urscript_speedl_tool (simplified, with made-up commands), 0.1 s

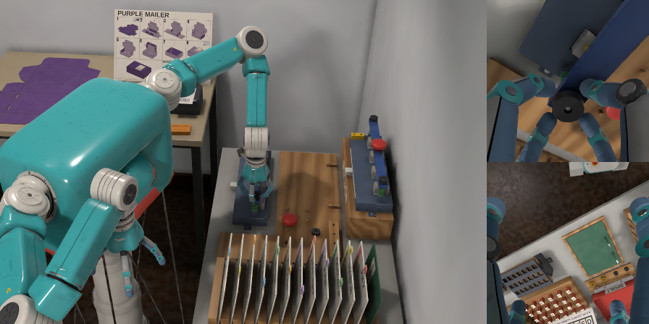R -237 986 890, 0 100 0, 98 0 20, 126, tips 0 -73 123, 72 0 123, 0 72 123, -72 0 123. L 47 1276 1451, 0 100 1, 24 -1 97, 34, tips 0 24 123, 24 0 123, 0 -24 123, -24 0 123. Base. Camera 1388, 1 62 78, 100 -1 0

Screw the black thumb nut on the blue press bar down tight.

right: speedl(in_tool([0.000, 0.000, 0.000, 0.00, 0.00, 0.00]), a=5)
right: rq_move(0)
right: set_thumb([0.000, 0.000, 0.000])
right: set_index([0.000, 0.000, 0.000])
right: set_middle([0.000, 0.000, 0.000])
right: set_ring([0.000, 0.000, 0.000])
left: speedl(in_tool([-0.002, -0.003, 0.000, 0.04, -0.04, -2.10]), a=5)
left: rq_move(198)
left: set_thumb([0.000, -0.031, 0.000])
left: set_index([-0.034, 0.000, 0.001])
left: set_middle([0.000, 0.049, -0.010])
left: set_ring([0.031, 0.000, 0.000])
set_base([0.000, 0.000, 0.00])
